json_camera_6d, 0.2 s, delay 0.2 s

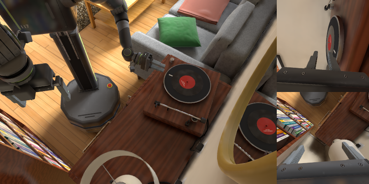R -254 20 532, 2 50 87, 99 -14 6, 110. L 132 -132 1077, 91 39 -15, -5 46 89, 29. Camera 998, -2 -50 -87
{"right": {"position": [-0.254, 0.020, 0.532], "rotation": [-0.147, -0.857, 0.494, 0.989, -0.138, 0.055], "gripper": 0.110}, "left": {"position": [0.132, -0.132, 1.077], "rotation": [-0.416, 0.797, -0.438, -0.048, 0.462, 0.885], "gripper": 0.029}}

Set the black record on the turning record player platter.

{"right": {"position": [-0.254, 0.020, 0.532], "rotation": [-0.147, -0.857, 0.494, 0.989, -0.138, 0.056], "gripper": 0.110}, "left": {"position": [0.125, -0.137, 1.073], "rotation": [-0.417, 0.797, -0.438, -0.043, 0.464, 0.885], "gripper": 0.030}}
